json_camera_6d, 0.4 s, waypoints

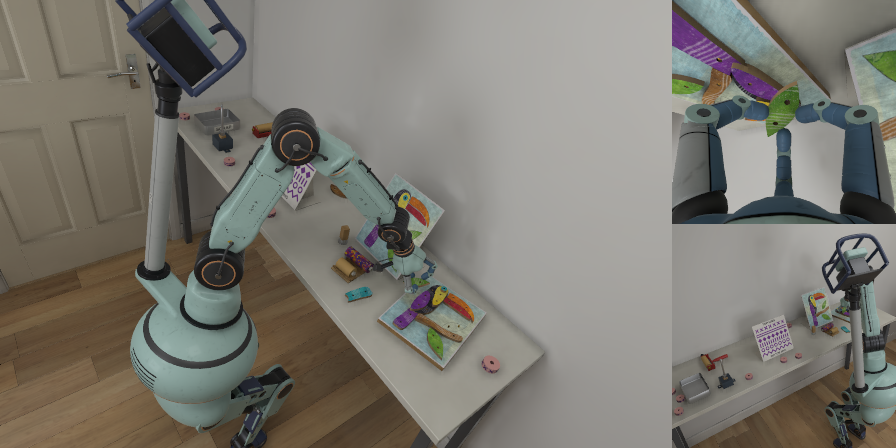R 242 167 1266, 37 66 66, 34 -75 56, 30, tips 0 -27 133, 19 12 133, -17 10 133. Base. Camera 981, 15 -76 -63
{"arm": {"position": [0.242, 0.167, 1.266], "rotation": [-0.862, -0.017, 0.506, 0.343, -0.754, 0.560], "gripper": 0.030, "thumb": [0.000, -0.027, 0.133], "index": [0.019, 0.012, 0.133], "middle": [-0.017, 0.010, 0.133]}, "base": [0.000, 0.000, 0.000]}

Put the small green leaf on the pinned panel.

{"arm": {"position": [0.319, 0.232, 1.235], "rotation": [-0.959, 0.065, 0.276, 0.161, -0.677, 0.718], "gripper": 0.015, "thumb": [0.000, -0.021, 0.131], "index": [0.016, 0.006, 0.130], "middle": [-0.018, 0.007, 0.133]}, "base": [0.000, 0.000, 0.000]}
